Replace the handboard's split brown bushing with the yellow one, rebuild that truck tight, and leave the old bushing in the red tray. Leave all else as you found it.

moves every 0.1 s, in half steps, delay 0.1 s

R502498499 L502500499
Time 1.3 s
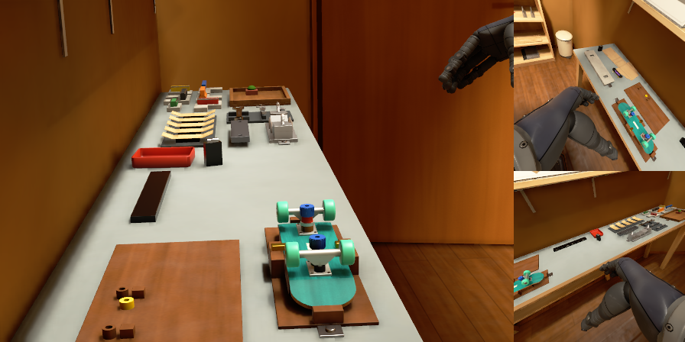C515 R587546532454573449428503569096t515488623i521606624m504606625r487607622l472604602e676570526 L572523424438567541523466591096t515512623i521394624m504394625r487393622l472396602e634532481

B502503500
B506509500
R500500497 B513518500
B519527500
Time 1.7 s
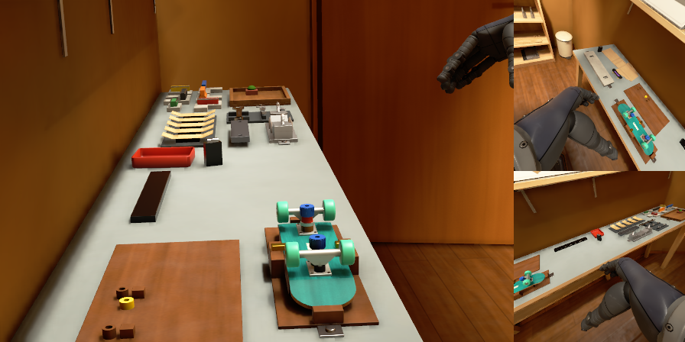C515 R585546530454573449428503569096t515488623i521606624m504606625r487607622l472604602e674570524 L570523423438567541523467591096t515512623i521394624m504394625r487393622l472396602e632532479

B525535500
B529541500
B532546500
L503498500 B535550500
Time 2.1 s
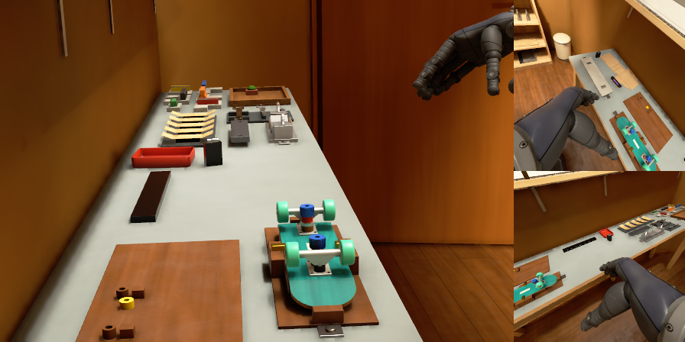C515 R571546514455573449428503569096t515488623i521606624m504606625r487607622l472604602e662570511 L556523407438567541523466591096t515512623i521394624m504394625r487393622l472396602e620532466

B536552500
B536553500
B536551500
B535549499
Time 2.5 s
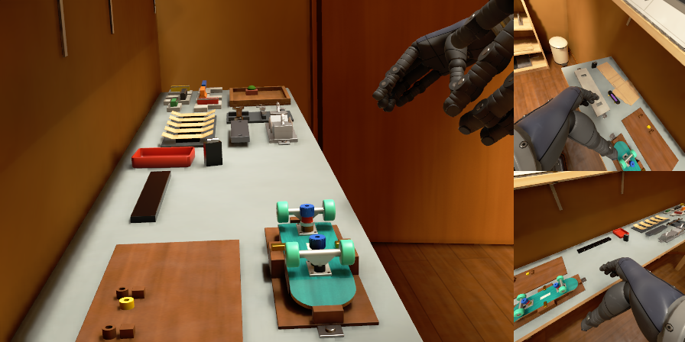C515 R552546493455573449428503569096t515488623i521606624m504606625r487607622l472604602e644570489 L538523385438567541523466591096t515512623i521394624m504394625r487393622l472396602e602532444

B531544499
B527539500
B522532500
B517525500
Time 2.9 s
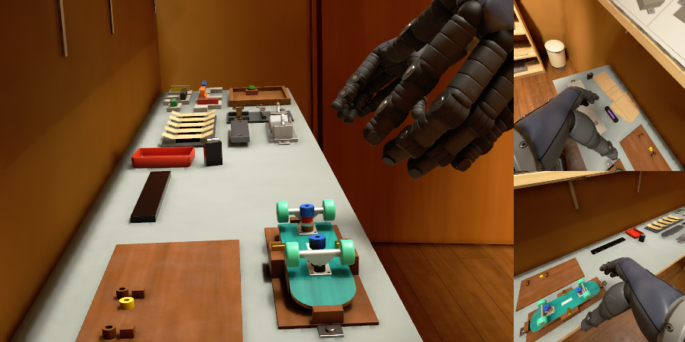C515 R537546475455573449428503569096t515488623i521606624m504606625r487607622l472604602e628570471 L522523367438567541523466591096t515512623i521394624m504394625r487393622l472396602e586532426

B511516500
B505507500
hold
hold
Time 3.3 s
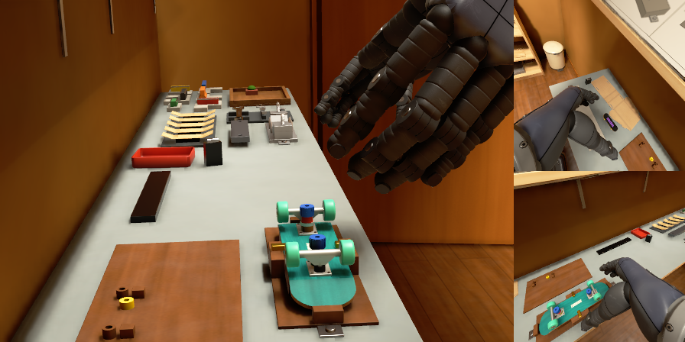C515 R532546469455573450428503569096t515488623i521606624m504606625r487607622l472604602e622570463 L518523362438567541523466591096t515512623i521394624m504394625r487393622l472396602e580532419

hold
hold
hold
hold
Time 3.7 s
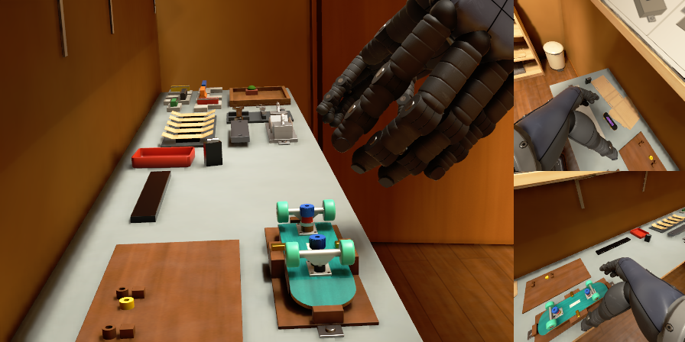C515 R533546470454573449428503569096t515488623i521606624m504606625r487607622l472604602e622570464 L518523363438567541523466591096t515512623i521394624m504394625r487393622l472396602e580532419

hold
hold
hold
Ri498500500m500487500r500495501
Ri496500500m500461491r500472499l501485506
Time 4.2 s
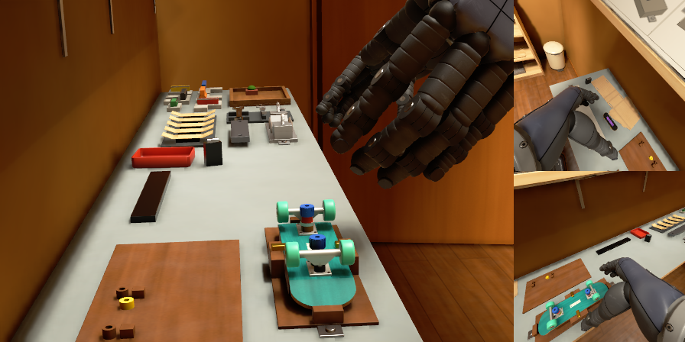C515 R533546470454573449428503569096t515488623i521606624m504606625r487607622l472604602e622570464 L518523363438567541523466591096t515512623i521394624m504394625r487393622l472396602e580532419

Ri495500500m501443468r501440477l505454502
Rm502453453r502441452l507437478
Ri498500500m502476459r505465447l506452454
Rr503492467l505480457
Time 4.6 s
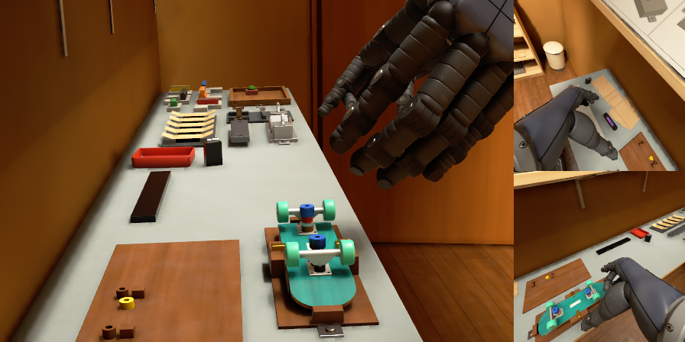C515 R533546470454573449428503569074t515488623i516605624m505550596r488548601l474559604e622570464 L518523363438567541523466591096t515512623i521394624m504394625r487393622l472396602e580532419

Rr500499491l501498477
Rr500500498l501500496
Rr499500498l500501497
Rr500500498l500500499 Li501500500r500505501
Rr500500498 Lm501500500r500528499l501515506
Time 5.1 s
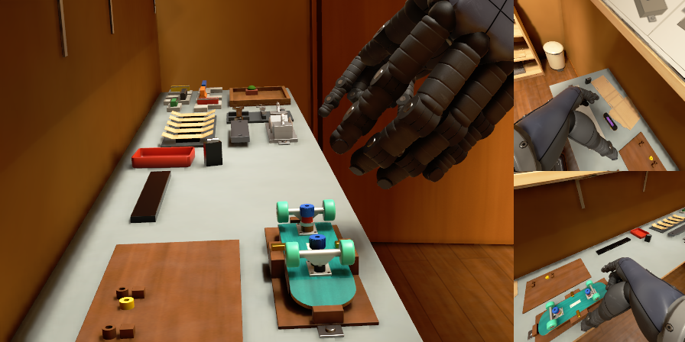C515 R533546470454573449428503569072t515488623i516605624m506543575r490540568l479538562e622570464 L518523363438567541523466591096t515512623i521394624m504394625r487393622l472396602e580532419

Rl500500499 Li502500500m502500500r501560478l505546502
Lr502559452l507563478
Lr504535447l506548454
Ll503520458
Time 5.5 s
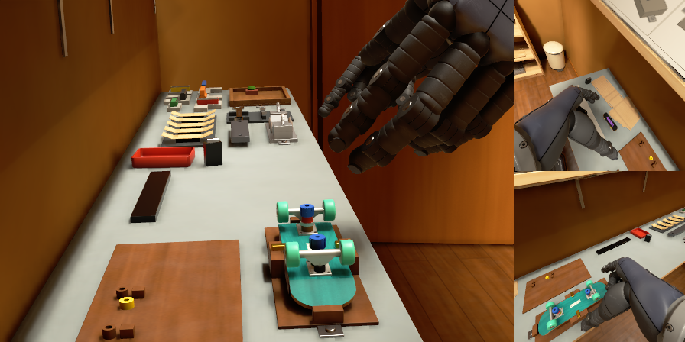C515 R533546470454573449428503569072t515488623i516605624m506543575r490540566l479539560e622570464 L518523363438567541523466591096t515512623i523394624m506394625r488451601l475441604e580532419

Ll501502479
Lr500500498l500499493
R502500499t500506502i499494502 L502500499500502500500t500495501i501506501m500505500r500500499l501499496
R497500497503496497500t500512501i499489501 L503504500498506501500
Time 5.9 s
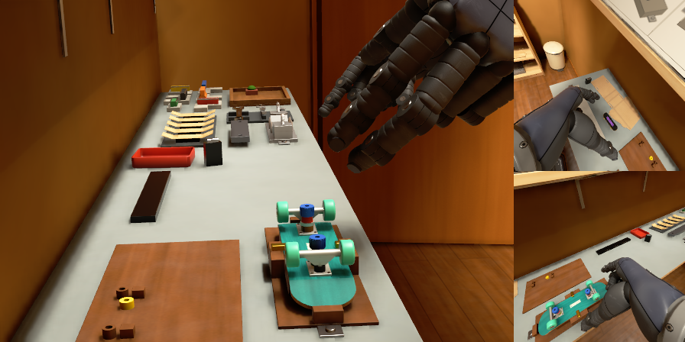C515 R533546470454573449428503569072t515488623i516605624m506543575r490540566l479539560e622570464 L518523363438567541523466591096t515512623i523394624m506394625r490460567l478462562e580532419

R495502497506492495500i500488501 L505510503498510501500m500505500
R490504495509486492500t500511500i500489500 L507516508496516501500t500498500
R486508493513482491500t500511500i500489500 L508522512494524502500
R483510493516478491500t500513500i500488500 L507526515493530504500
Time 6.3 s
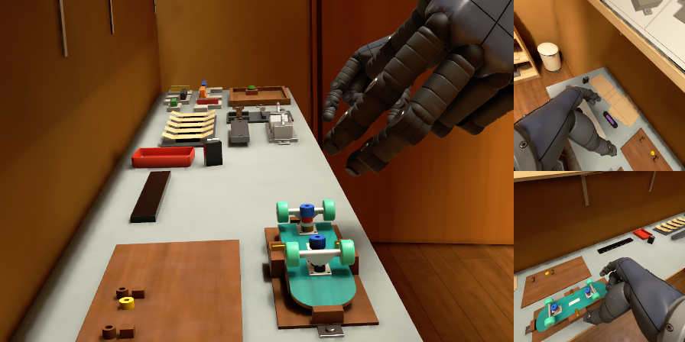C515 R531547470461577450424503565052t515500624i515592625m506543575r490540566l479539560e617570464 L519525364441567544531468590092t515507624i524400625m506399625r490460566l479461559e581534418

R482510492519476489500t500512500i500488500 L510528515493532504500
R479510491521476487500t500511500i500488500 L512530516493534504500
R478512490519476489500t500510500i500488500 L510530518492534507500
R480512489521474490500t500509500i500490500 L509530516492534507500
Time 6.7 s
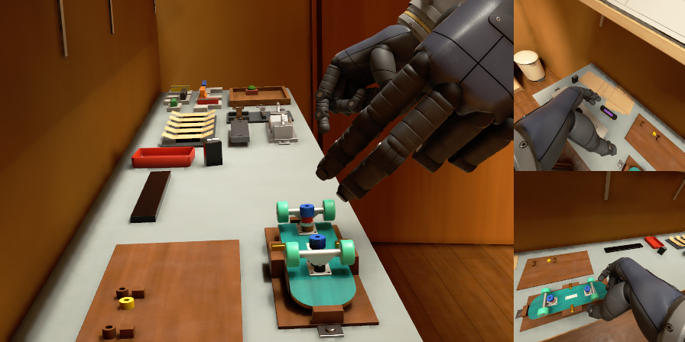C515 R527550468476586456414502551031t515515625i515577626m506543575r490540566l479539560e606569465 L521532368451569554553474581091t515506624i524400625m506399625r490460566l479461559e585541415

R481510490522474492500t500509500i500494500 L510530515494534505500
R481510490523476493500t500502499i500495499 L512532516494532505500
R481512490522476494500t501516496i502481495m500500498r500501498l500501498 L510532518494532508500
R482512489522476494500t500501500i500498500m500501500r500501500l500501500 L510530518495534510500
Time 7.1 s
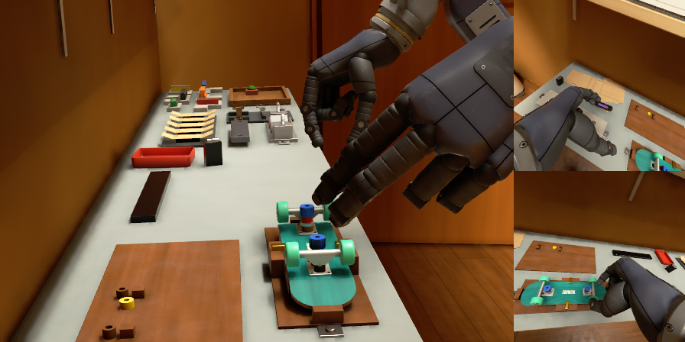C515 R523553467490594468406502533016t515525624i515568625m506543574r490540566l479539560e598567466 L523539372463570561573481566091t515506624i524400625m506399625r490460566l479461559e590547411

R484512490523476496500t501516496i502487496m500500498r500500499l500500499 L510530518497534508500
R482512489523474499500t500495502i499510502m500500501r500500501l501500501 L509530519495534507500e511516485
R482512489523476499500t499496501 L509530519497534508500e509514487
R484512490521478500500 L510530518497534508500e513514484
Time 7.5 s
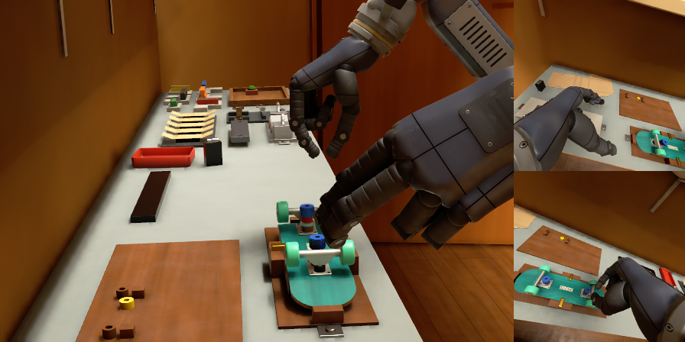C515 R519557465498599483401501514000t516535622i516556623m506543573r490540565l478539559e594565467 L525546377476571567589489545091t515506624i524400625m506399625r490460566l479461559e594553406

R485514492518480500500 L510530518497532508500e513514481
R489524494514484501500 L509530516499532508500e511514482
R495530494510488502500 L509528516499530508500e507514481
R500526497 L509522513498526507500e505512485
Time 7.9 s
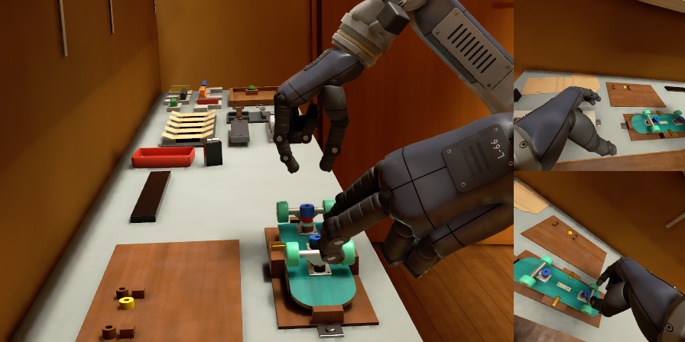C515 R515561464500600498400500499012t515527624i515566625m506543574r490540566l479539559e594565467 L527553381489571570598495520091t515506624i524400625m506399625r490460566l479461559e597556403

R502516499 L506518510500520506500
R500506500 L504512507501512504500
R503502500 L504506505501508502500
hold
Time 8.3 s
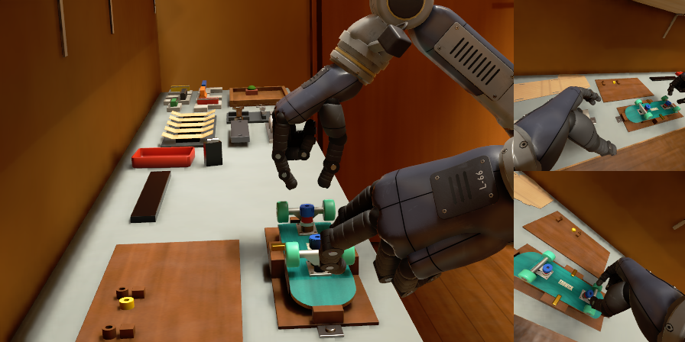C515 R515565464500600500400500497013t515527624i515567625m506543574r490540566l479539559e597566467 L529558384497571571600500505091t515506624i524400625m506399625r490460566l479461559e598558400

hold
hold
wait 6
R502498499 Le508506491
Le525522468
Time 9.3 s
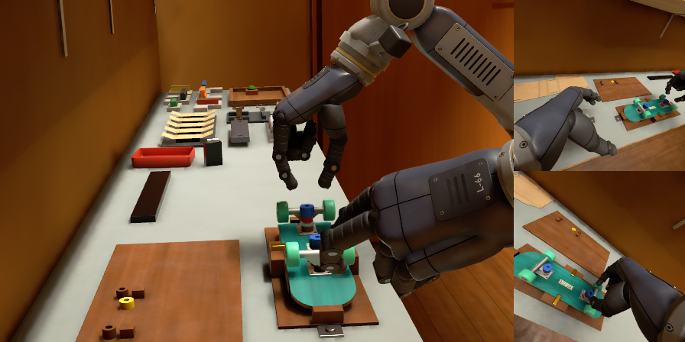C515 R515565464500600499400500497013t515527624i515567625m506543574r490540566l479539559e597566467 L529558384498570571600500503091t515506624i524400625m506399625r490460566l479461559e598558400

L504500499e538534446
Le540534436
Le539530432
R503498500 Le536524432
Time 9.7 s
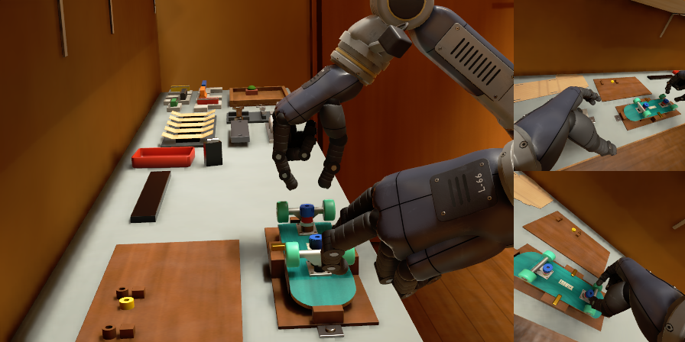C515 R515565464500600499400500497013t515527624i515567625m506543574r490540566l479539559e597566467 L529558384498571571600500503091t515506624i524400625m506399625r490460566l479461559e605564389

Le532518436
Le524514442
Le519510452
Le515506463
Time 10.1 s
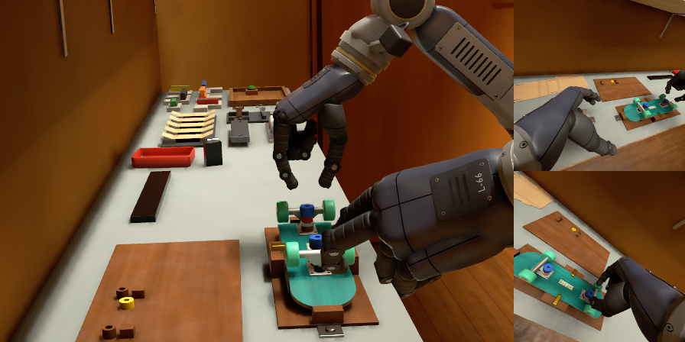C515 R515565464500600499400500497013t515527624i515567625m506543574r490540566l479539559e597566467 L529558384498570571600500503091t515506624i524400625m506399625r490460566l479461559e612568375

Le510502472
hold
Le504502486
hold
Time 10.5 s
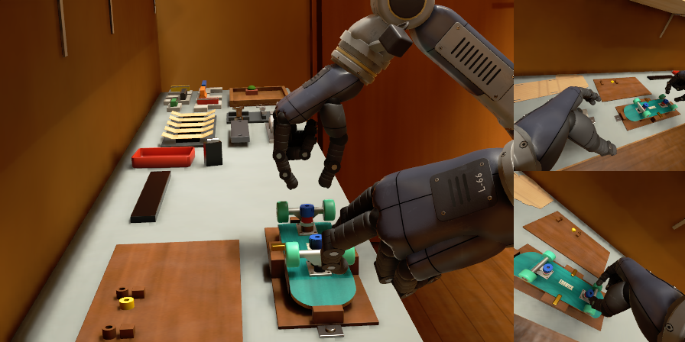C515 R515565464500600499400500497013t515527624i515567625m506543574r490540566l479539559e597566467 L529558384498570571600500503091t515506624i524400625m506399625r490460566l479461559e614569369

hold
R502498499500506500500
R503500500500540500500
R501500502502576499500
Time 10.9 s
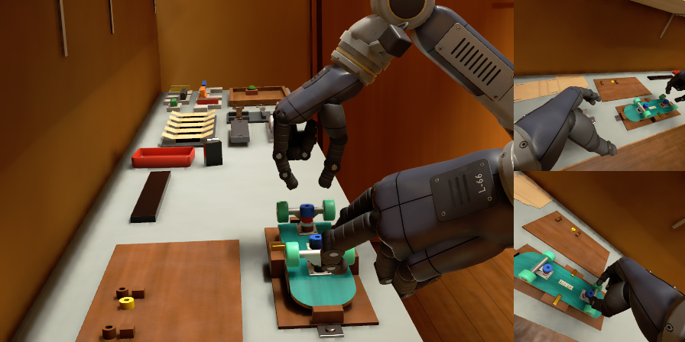C515 R515565464500600499400500499013t515527624i515567625m506543574r490540566l479539559e597566467 L529558384498570571600500503091t515506624i524400625m506399625r490460566l479461559e615569368

R502500499502592499500
R502500499501596502500
R500500500501596502500
R501500502500592500500
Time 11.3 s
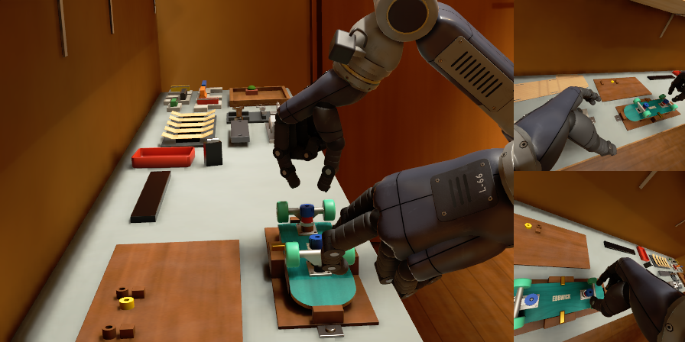C515 R515565464500600500420500560013t515527624i515567625m506543574r490540566l479539559e594565462 L529558384498570571600500503091t515506624i524400625m506399625r490460566l479461559e615569368

R501498502500580500500
R501498502501566502500e470476441
R501498502501560502500e484470408
R502500499500566500500e482458394
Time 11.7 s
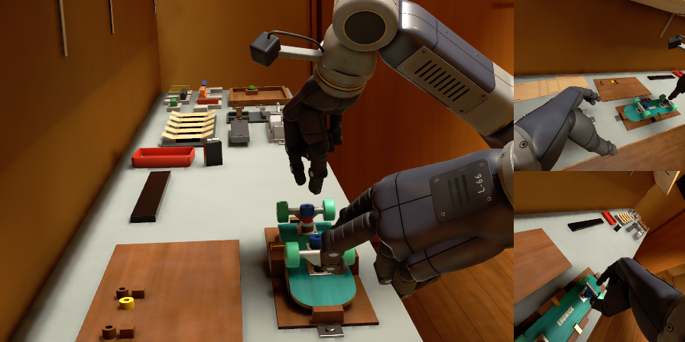C515 R515565464499600500475500597013t515527624i515567625m506543574r490540566l479539559e584558447 L529558384498570571600500503091t515506624i524400625m506399625r490460566l479461559e615569368

R503500500500574500500e472440394
R503502503500580500500e463422400
R503502503500588500500e451402413 L501498502
R503506500502574499500e455408439
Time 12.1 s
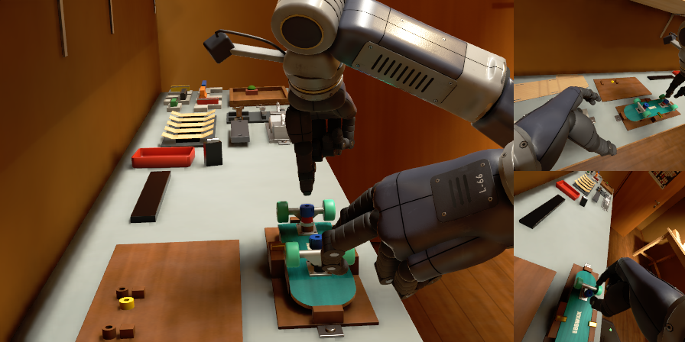C515 R515565464499600500525500597013t515527624i515567625m506543574r490540566l479539559e579547430 L529558384498570571600500503091t515506624i524400625m506399625r490460566l479461559e615569368

R503512500502536499500e478450471
R503520503e496486490
R504524505e503498495
R503522503e502498496
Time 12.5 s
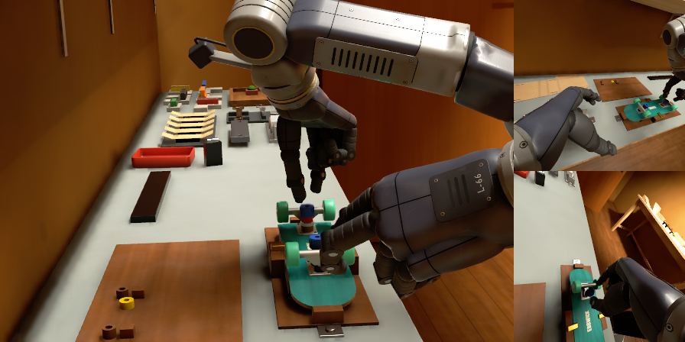C515 R515568464500600500556500583013t515527624i515567625m506543574r490540566l479539559e574535421 L529558384498570571600500503091t515506624i524400625m506399625r490460566l479461559e615569368

R503516503e502496496
R501510502e500496497
hold
hold
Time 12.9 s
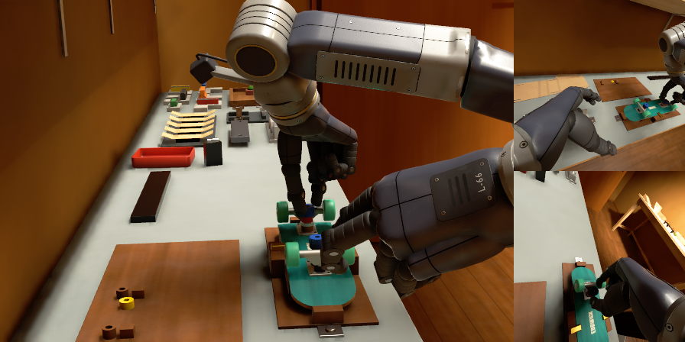C515 R515572464500600500555500583013t515527624i515567625m506543574r490540566l479539559e575534420 L529558384498570571600500503091t515506624i524400625m506399625r490460566l479461559e615569368

Rt501503500i500498500
Rt501504500i500497500
Rt500504500i500496500
Rt500504500i500496500
Ri500496500
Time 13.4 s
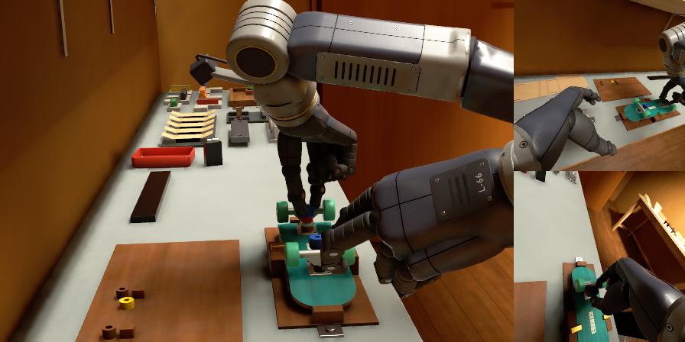C515 R515572464500600500555500583008t515530624i515564625m506543574r490540566l479539559e575534420 L529558384498570571600500503091t515506624i524400625m506399625r490460566l479461559e615569368

Rt500499500i500496500
Rt500498500i500498500
Rt500505499i500496499m500500499
Rt501511497i502492497m500500497r500500497l500500497
Rt501507498i501495498
Rt501507498i501494498m500500497
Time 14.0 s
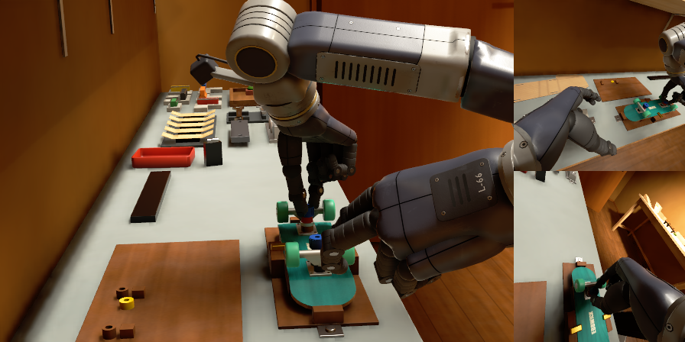C515 R515572464500600500555500583005t515532624i516560625m507543573r490540565l479539559e575534420 L529558384498570571600500503091t515506624i524400625m506399625r490460566l479461559e615569368

Rm500500497r500500497l500500498
Rm500500497l500500498
Rm500500497r500500497l500501498
Ri501493498m500500497r500500497l500501498
Rt501507498m500500497l500501498
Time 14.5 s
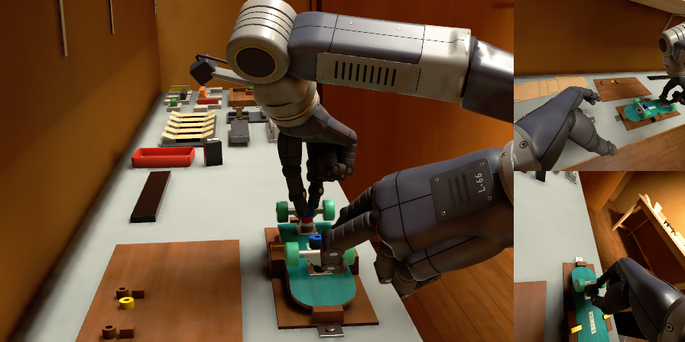C515 R515572464500600500555500583005t515532624i516560625m507544569r490540561l479540555e575534420 L529558384498570571600500503091t515506624i524400625m506399625r490460566l479461559e615569368

Rt501508498m500500497r499501498l500501498
Ri501492498m500500497l500501498
R503500503r500501498
Rt501509498m500501498r500501498
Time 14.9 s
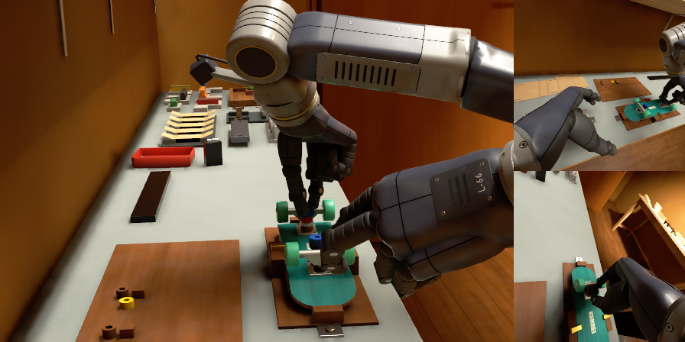C515 R515572464500600500555500583005t515532624i516560625m507544564r490541558l478541552e575534420 L529558384498570571600500503091t515506624i524400625m506399625r490460566l479461559e615569368

Rl500500499
Rr500501499
Rt501510497i501492497r500501499
R501498502500480500500i501491497e514500485
R503500500500436500500t501511497e550522472
R503500500500404500500
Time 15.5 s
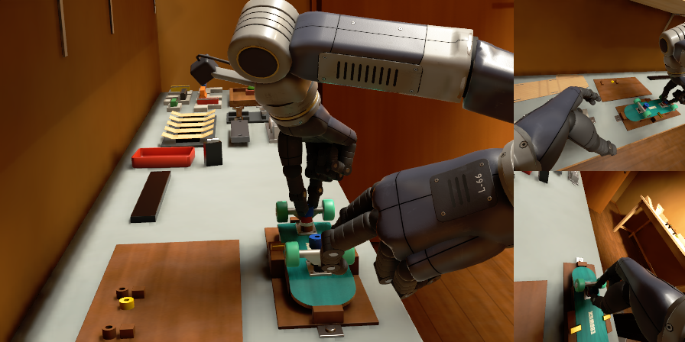C515 R515572464500600500550500587005t515533624i516560625m507545563r490543556l478541551e576535419 L529558384498570571600500503091t515506624i524400625m506399625r490460566l479461559e615569368

R503500500500394500500i502489496
R503500500500392500500t500511497i502487496
R503500500500390500500t500512496i503486495
R503500500500392500500
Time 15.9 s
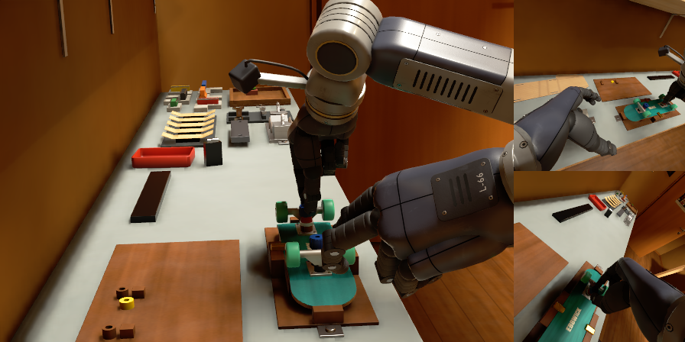C515 R515572464500600500475500597004t516534624i516561625m507545563r490543556l478541551e594548418 L529558384498570571600500503091t515506624i524400625m506399625r490460566l479461559e615569368

R502500499500392500500i502486495
R502500499500392500500
R503500500500392500500
R503502500499390498500
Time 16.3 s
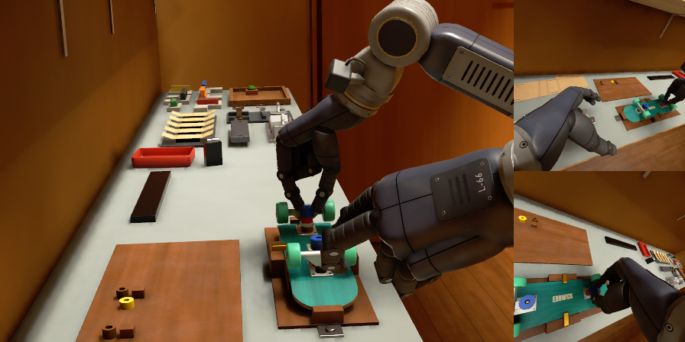C515 R515572464500600500412500547003t516534624i516561625m507545563r490543556l478541551e602558429 L529558384498570571600500503091t515506624i524400625m506399625r490460566l479461559e615569368

R502502499499390498500
R503500497499390498500e429488535
R503500497499390498500
R504500499497408500500t500510497
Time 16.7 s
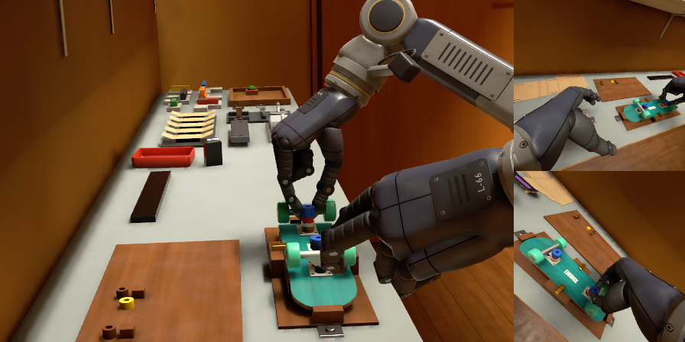C515 R515572464500600501406500466003t516535624i515561625m507545563r490543556l478541551e592559438 L529558384498570571600500503091t515506624i524400625m506399625r490460566l479461559e615569368

R506500500497444500500
R506500500499470498500
R506500500499478498500
R506500500499480498500e481490503
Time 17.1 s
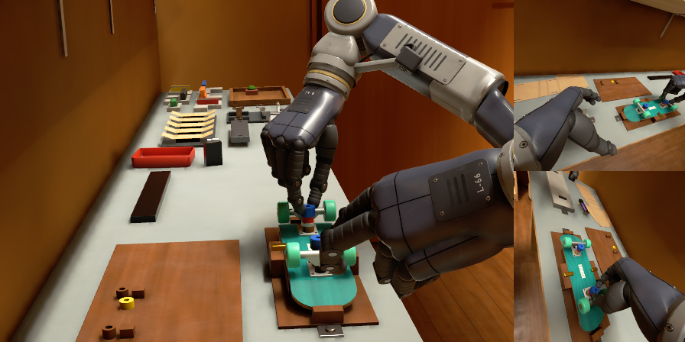C515 R515572464499600500433499426003t515535624i515561625m507545563r490543556l478541551e582556444 L529558384498570571600500503091t515506624i524400625m506399625r490460566l479461559e615569368

R506500500500482497500
R506502500500482497500
R506502500500482497500
R506500500499480496500
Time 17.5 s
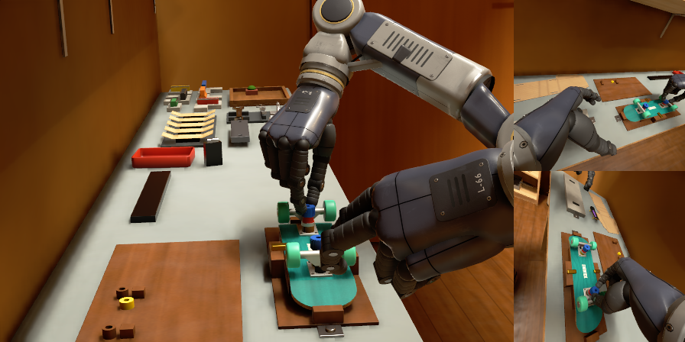C515 R515572464498600500445499417003t514534624i515561625m507545563r490543556l478541551e579554445 L529558384498570571600500503091t515506624i524400625m506399625r490460566l479461559e615569368

R503498503500480497500e487496522
R500496506500482500500e503516558
R504500502499478498500e514528586
R508506501499470496500t501506498i501494498e509518587
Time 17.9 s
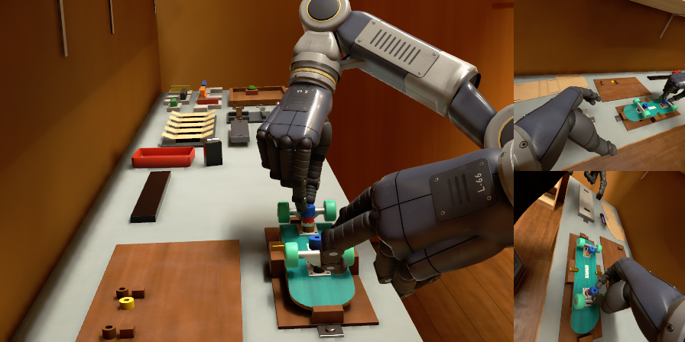C515 R514571464498600500458499409000t515538623i516556624m507545563r490543556l478541551e577555452 L529558384498570571600500503091t515506624i524400625m506399625r490460566l479461559e615569368

R508506501500464494500t502505499i501494498r500500501e504506587
R507508499502462496500t502506498i501492497e500498585
R508508501500462497500r500501500e496490575
R508508501499462496500t503506498e492482568
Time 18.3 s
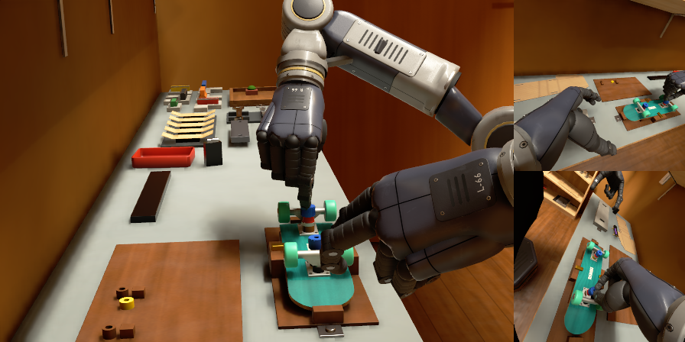C515 R514571464498600500483500401000t513540622i516555623m507545563r490542556l478541551e578557471 L529558384498570571600500503091t515506624i524400625m506399625r490460566l479461559e615569368

R507508502500452497500e483470575
R507508502502438496500e474454583
R507508502502430496500e465438578
R507508505502420496500e454420569
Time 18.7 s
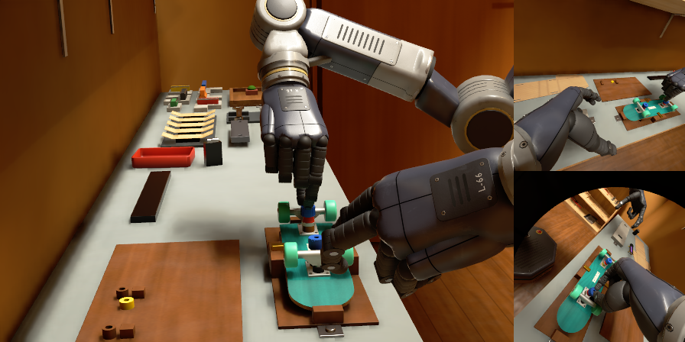C515 R514571463498600500522500402000t513539622i517554623m507545563r490543556l478541551e574550488 L529558384498570571600500503091t515506624i524400625m506399625r490460566l479461559e615569368

R507508505502412496500e445402556
R505508506502428496500t503506498i501495498r499500500e451410535
R505506509502464496500t502499500i500501500m500500503r500498503l500500502e476450515
Rt502491502i499509502m500497506r500498507l501498507e494482508
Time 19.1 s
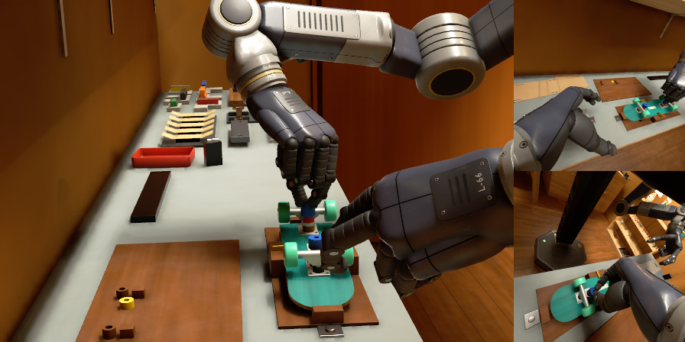C515 R515571463499600499573500432000t513539622i517554623m507545563r490543556l478541551e564531499 L529558384498570571600500503091t515506624i524400625m506399625r490460566l479461559e615569368

Rt502488502i499512502m499499510r500498508l501498505
R502506509502524499500t502487503i498514503r500499506e511498519
R501506507503568500500t503486503i499508501r500499503l500500502e541512547
R501506510504600499500t502485503i499502500m500500502r500500502
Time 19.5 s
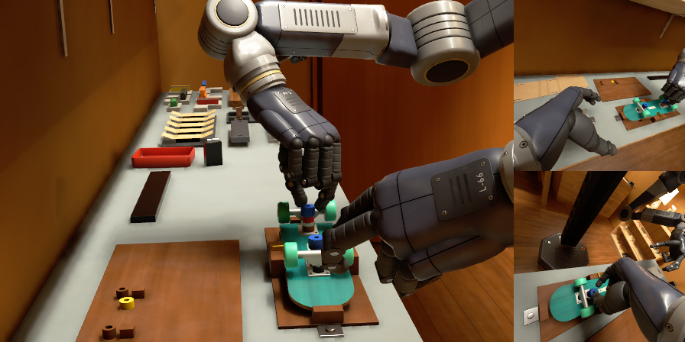C515 R515571463500600499572499431003t514536622i516565625m506543572r490541564l479539556e564529502 L529558384498570571600500503091t515506624i524400625m506399625r490460566l479461559e615569368

R502504511502610499500t503484503e584556541
R501502510499612498500t502487502i500499500m500500501r500500501l500500502e590560528
R501496504500610500500t500501500e586566505
R503496500500608500500t499506499
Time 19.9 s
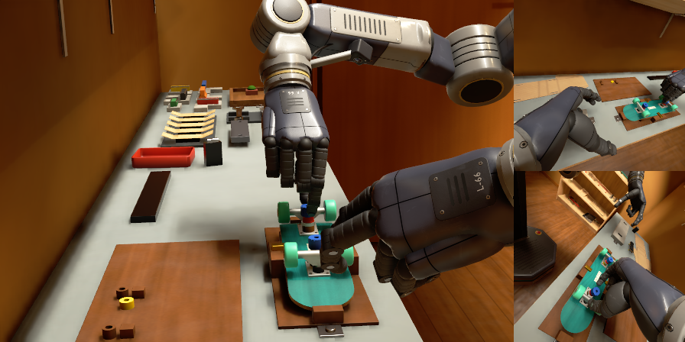C515 R515572464500600500501500400020t516520625i515567625m506543574r490541566l478540558e582540511 L529558384498570571600500503091t515506624i524400625m506399625r490460566l479461559e615569368

R502496499500608500500
R502496499500608500500t499504499
R502498499500608500500
R502498499500608500500
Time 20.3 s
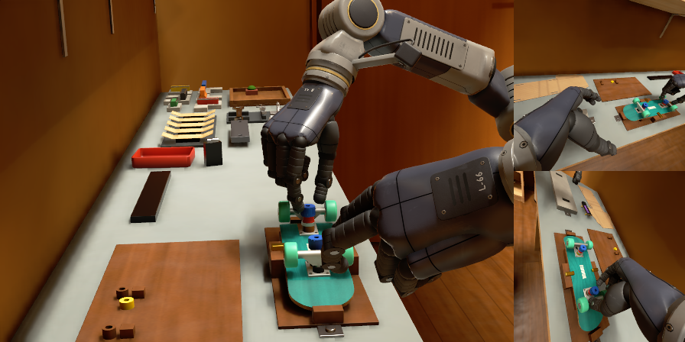C515 R515571464500600500427500432014t515526624i515567626m506543574r490540566l478539560e598553506 L529558384498570571600500503091t515506624i524400625m506399625r490460566l479461559e615569368

R503500497502608499500
R502502499502610499500
R502502499503610500500e459504464
R502502499503608500500
